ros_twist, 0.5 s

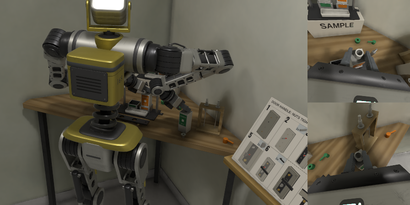R 340 -249 122, 52 -56 -64, -73 -68 0, 22. L 453 -15 127, 73 -38 -57, -46 -89 1, 38. Base. Camera -1036 -500 848, 85 26 -45, 31 -95 5

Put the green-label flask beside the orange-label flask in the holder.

right_twist: {linear: {x: 0.000, y: 0.000, z: 0.004}, angular: {x: 0.00, y: 0.00, z: 0.00}}
right_gripper: {position: 0.016}
left_twist: {linear: {x: 0.003, y: 0.034, z: 0.068}, angular: {x: 0.00, y: 0.00, z: 0.20}}
left_gripper: {position: 0.060}
cmd_vel: {linear: {x: 0.000, y: 0.000}, angular: {z: 0.000}}
